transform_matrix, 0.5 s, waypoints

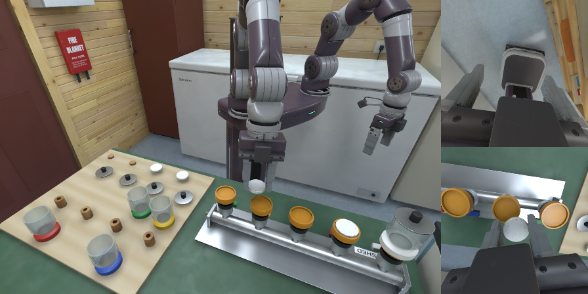R 391 -397 172, 12 -12 -98, -59 -81 2, 41. L 392 134 95, 0 0 -100, 0 -100 0, 94. Base. Camera 695 -672 537, -72 42 -54, 51 86 -2
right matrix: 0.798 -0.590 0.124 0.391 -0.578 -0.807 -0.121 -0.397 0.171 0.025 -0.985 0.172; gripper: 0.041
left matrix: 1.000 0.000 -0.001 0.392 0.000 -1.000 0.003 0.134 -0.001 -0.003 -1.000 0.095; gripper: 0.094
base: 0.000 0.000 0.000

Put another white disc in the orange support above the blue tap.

right matrix: 0.921 -0.353 0.162 0.493 -0.345 -0.935 -0.075 -0.352 0.177 0.013 -0.984 0.170; gripper: 0.031
left matrix: 1.000 0.000 0.000 0.392 0.000 -1.000 0.002 0.133 0.000 -0.002 -1.000 0.095
